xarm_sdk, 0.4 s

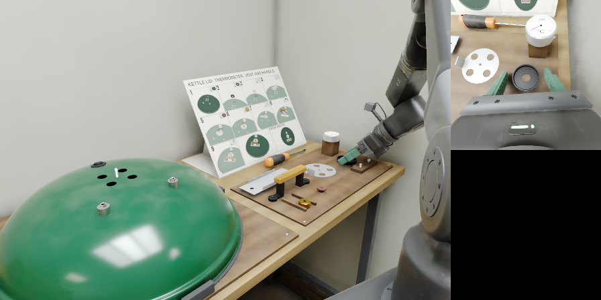R 605 -384 17, 64 32 -70, 44 -90 -1, 77. Camera -78 359 410, 84 -40 -36, -44 -90 -2
arm.set_servo_cartesian([604.8, -384.3, 16.8, -179.5, -45.6, 25.9])
arm.set_gripper_position(595)

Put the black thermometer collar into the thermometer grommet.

arm.set_servo_cartesian([604.5, -383.9, 17.2, -179.5, -45.9, 25.9])
arm.set_gripper_position(286)
